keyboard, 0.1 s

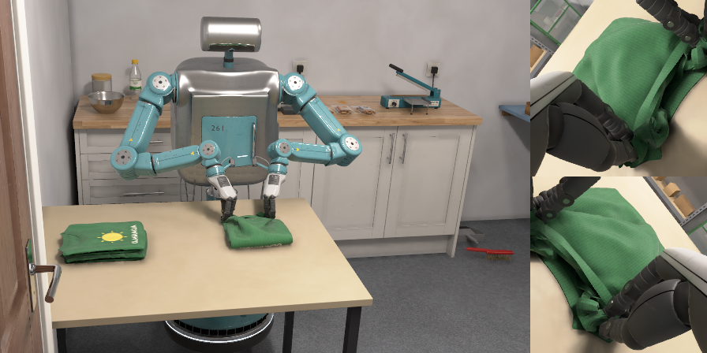R -85 834 1840, 1 100 0, 50 -1 -87, 0, tips 14 37 125, 22 49 125, 3 45 125. L 54 834 1869, 0 100 -1, 12 1 99, 0, tips 15 -37 125, 21 -50 126, 3 -46 125. Base. Camera 856, 2 35 94, 100 -5 0

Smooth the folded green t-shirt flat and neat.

R> a1 w3 L> r1 w2
